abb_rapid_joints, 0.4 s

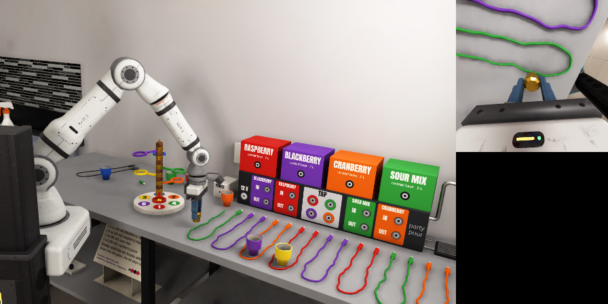R joints 69 38 108 0 35 -143, 243 -483 916, 0 0 -100, -96 27 0, 33. Torso joints 558. Base. Camera -1110 -522 1518, 97 -5 -26, -4 -100 5
MoveAbsJ [69.2,37.5,107.7,-0.5,34.7,-143.0], vmax, fine, tool0;
g_MoveTo 32.7;
Set_torso [557.7];
Set_base [0.0,0.0,0.0];

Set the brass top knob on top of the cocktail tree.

MoveAbsJ [61.9,25.6,111.0,-0.2,43.3,-146.0], vmax, fine, tool0;
g_MoveTo 0.0;
Set_base [-0.1,0.0,0.0];
